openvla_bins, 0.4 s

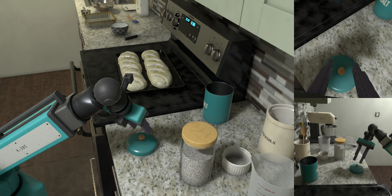R -20 100 958, 31 44 84, 85 28 -46, 46. Camera 685, -1 -84 -54

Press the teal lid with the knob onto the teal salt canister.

128 143 137 128 127 129 80
